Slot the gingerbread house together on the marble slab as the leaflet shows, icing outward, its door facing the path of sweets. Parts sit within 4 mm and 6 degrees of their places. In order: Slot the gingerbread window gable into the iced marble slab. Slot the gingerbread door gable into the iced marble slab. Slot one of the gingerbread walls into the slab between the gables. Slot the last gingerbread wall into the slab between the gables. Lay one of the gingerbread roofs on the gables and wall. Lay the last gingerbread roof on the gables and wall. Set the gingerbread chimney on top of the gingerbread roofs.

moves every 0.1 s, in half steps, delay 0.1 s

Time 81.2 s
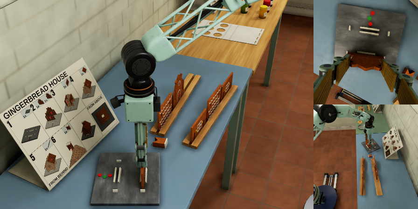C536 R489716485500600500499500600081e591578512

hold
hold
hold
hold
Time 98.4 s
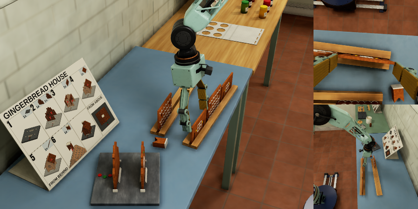C536 R537728544516598492454500411137e601555550

hold
R500490500
R500474500
R500448500
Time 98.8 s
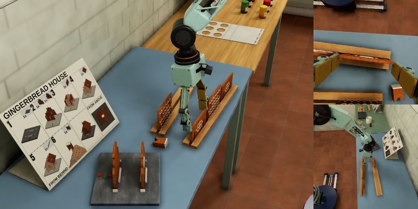C536 R537724544516598492454500411136e602554550

R500422500
R500414500
R500428500
R500456500
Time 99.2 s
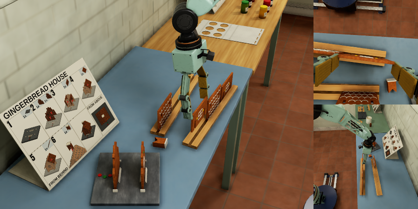C536 R537709544515599492454500411136e610545550

R500482500
R500496500
hold
hold
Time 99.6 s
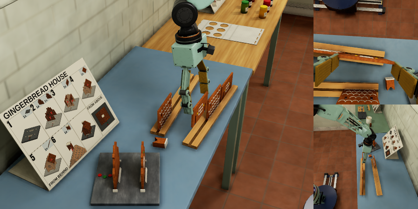C536 R537707544515598492454500411136e611544550

R489494489
R474486474
R454468450
R436454430500502500500
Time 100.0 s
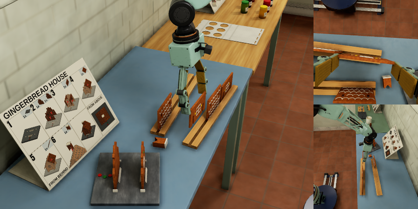C536 R531703538516598492453500411136e610546547

R422444411502516500500
R414442402502532502500
R411444396502550504500
R411448396500562504500
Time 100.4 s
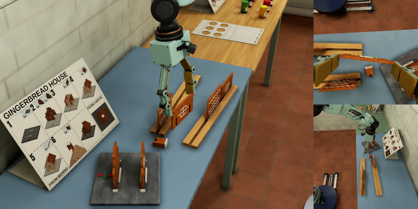C536 R516692520514599491437502423136e606550537

R409456391498568504500
R410464389497568506500
R408476387497568506500
R404488389496568504500
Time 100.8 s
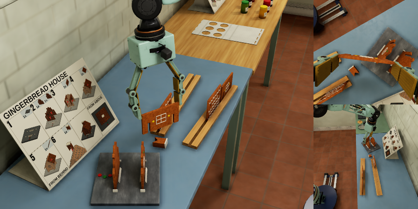C536 R495684495507599487406502467136e600559527

R403506395494562503500
R408522403492554503500
R432532430493534505500
R457538462495516506500
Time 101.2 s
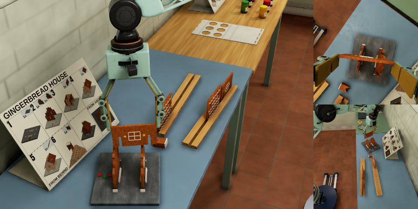C536 R481688479503599485400503497136e590576517

R479530484495504506500
R492524495
R498512500
hold
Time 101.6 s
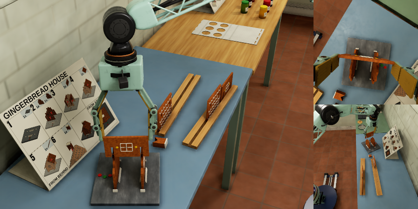C536 R478693477501599483400501499136e589580516

hold
hold
R500508500
R500518500
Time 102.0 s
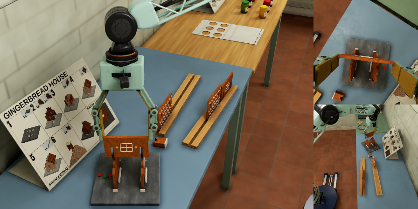C536 R478693477500598483400500499136e589579517

R500530500
R500534500
R500536500
R500538500
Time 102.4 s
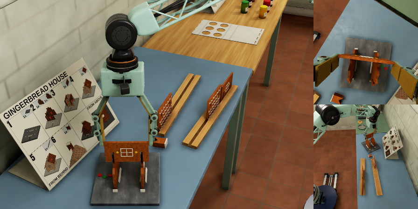C536 R478700477501598483400500499136e588581516

R500544500
R500554500
R500560500
R500560500
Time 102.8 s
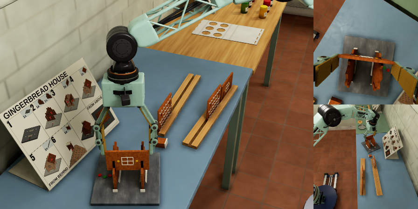C536 R478710477501598483400500499136e586586516

R500554500
R500550500
R500546500
R500544500
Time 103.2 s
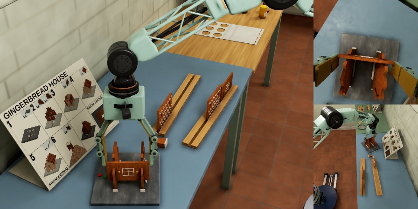C536 R478722477501598483400500499136e583591515

R500534500
R500520500
R500504500
R500500500
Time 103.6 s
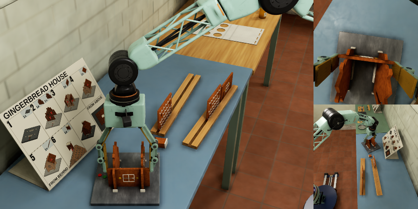C536 R478726477500598483400500499136e582593515

hold
R500500500502500500500
hold
hold
R500500500500500500506
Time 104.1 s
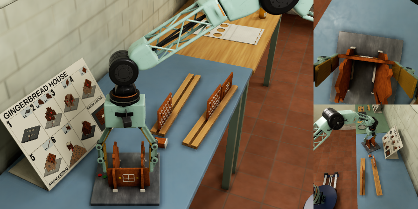C536 R478726477500599483400500499136e582593515

hold
hold
hold
hold
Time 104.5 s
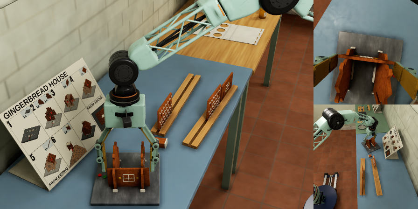C536 R478726477500599483400500499142e582593515

hold
R500490500
R500476502
R501450516500502500500
R501432534500504500500
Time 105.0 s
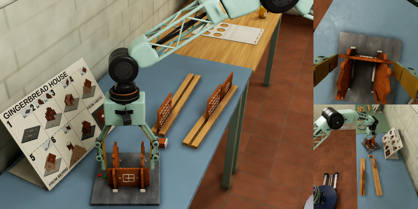C536 R478719479500599483400500500142e584590515

R506420567500512498500
R514420594503522494500
R526432615503538492500
R539444620505550490500
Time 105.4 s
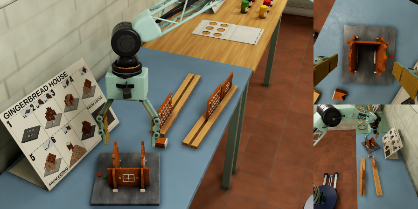C536 R482704498499599484402502520142e589576526

R551456623505558490500
R557464622507560489500
R565472622507562489500
R570478619507560489500
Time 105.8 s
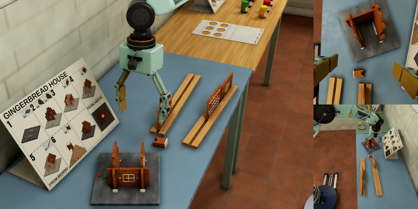C536 R493697523498599487420506560142e598560538

R576484617507560491500
R578488615507560491500
R582492614509560491500
R586498610509560491500
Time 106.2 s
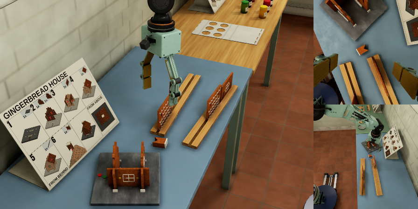C536 R507695544497600490448507585142e609547550

R591502607507560491500
R593504607507562493500
R593506605507562493500
R595510601509560493500
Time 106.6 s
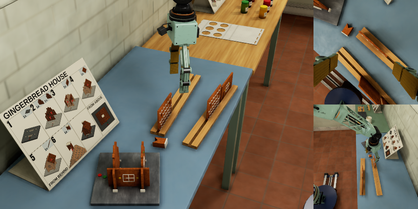C536 R526696565497600494490506599142e619537560

R600514599509560493500
R602516597507560495500
R604518594506554497500
R604522592506546497500
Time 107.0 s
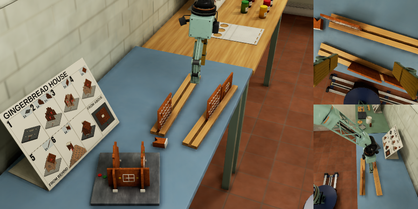C536 R546699585497600498532503595142e630530569

R607526586505530494500
R609528584505518494500
R605532578
R598536567
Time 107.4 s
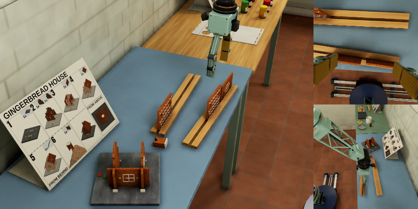C536 R570705604497600500546502589142e638526579

R574538549
R547536530
R523530512
R508522505
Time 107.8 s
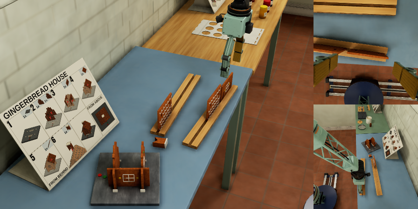C536 R579711610497600500546501589142e639527585

R500512500
hold
hold
hold
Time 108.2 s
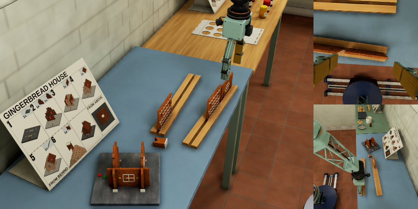C536 R579713610499600501546500589142e637528585

R500510500
R500520500
R500536500
R500546500
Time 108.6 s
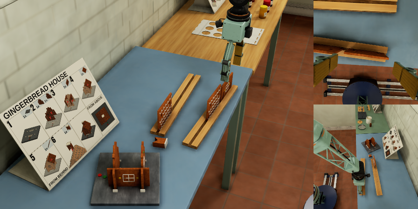C536 R579718610499600501546500589142e635530586

R500550500
R502546500
R500532500
R500522500
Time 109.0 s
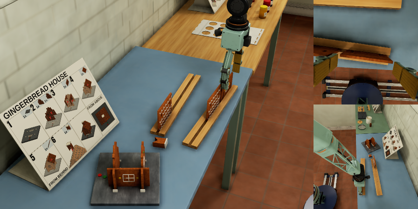C536 R579726610499600501546500589142e629536589

R500510500
hold
hold
hold
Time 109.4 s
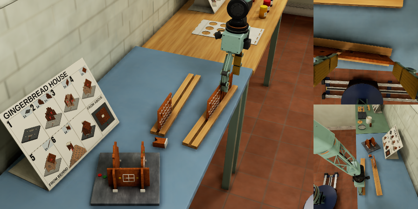C536 R579727610499600501546500589142e628536589

hold
R500500500500500500492
hold
hold
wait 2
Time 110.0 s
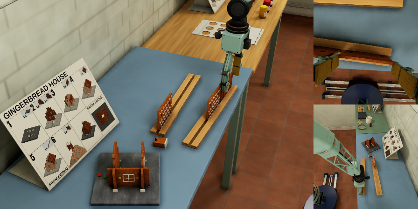C536 R579727610499600501546500589135e628536589

hold
R500492500
R500476500
R500448500
R500420500
R500414500
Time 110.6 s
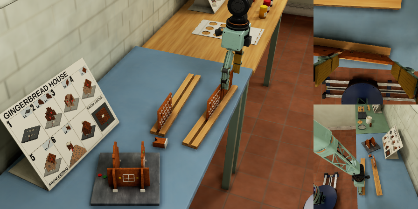C536 R579720610498600501546500589135e634530586

R500428500
R500458500
R500482500
R500496500
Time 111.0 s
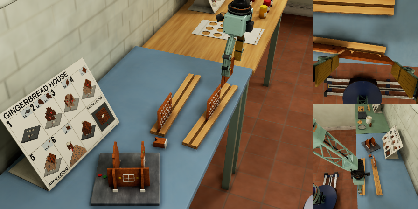C536 R579707610498600501546500589135e641525584

hold
hold
R500492500
R500478500
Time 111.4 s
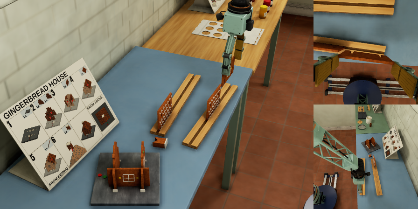C536 R579707610499600501546500589135e642525584

R498454498
R491436493
R470430473
R450438451
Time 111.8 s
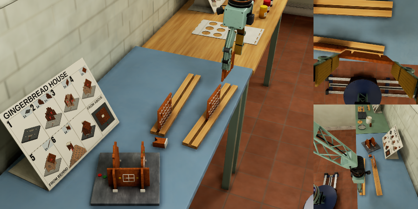C536 R576695608498600501546500589135e648519579

R426454427500494498500
R414470412498484498500
R404484403498462500500
R402492401498444500500
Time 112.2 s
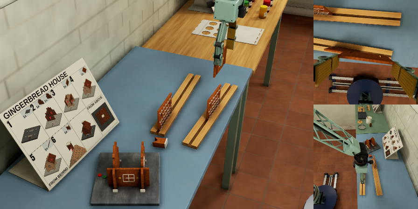C536 R563688594499600501539499592135e643521569

R405496399498430500500
R405500397498426502500
R405502397496424502500
R407502397496424502500
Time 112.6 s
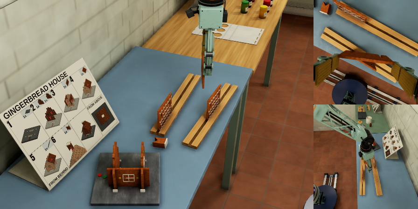C536 R543687573500600502491498600135e631527559

R405504399496422502500
R407502395496422504500
R407500395496424504500
R407502395496424504500
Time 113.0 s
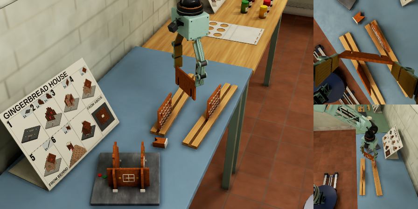C536 R525686553501600501440500580135e620536549

R407502397498424504500
R409502397498424504500
R409500395496426504500
R407502395496428504500
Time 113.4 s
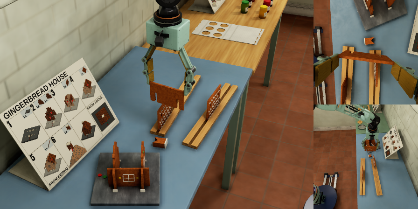C536 R507686532502600500407501538135e608548538

R407504395496440504500
R411506396495458506500
R414512404497478506500
R421514413
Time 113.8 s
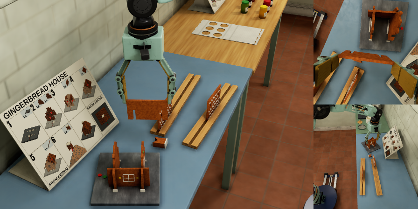C536 R487686509502600500400502500135e596565527

R442522435498498504500
R463526461
R482526482
R493522491
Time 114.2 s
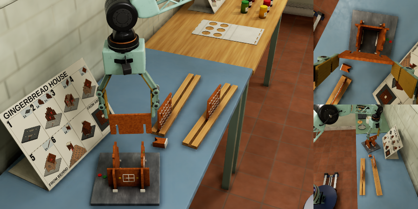C536 R478690500502600500400502499135e589577521

R500512498
hold
hold
hold
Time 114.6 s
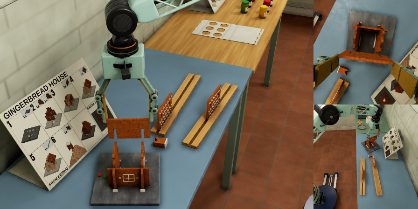C536 R478692499501600499400501499135e590576521

R500508500
R498516500
R498528500500500502500
R500534500
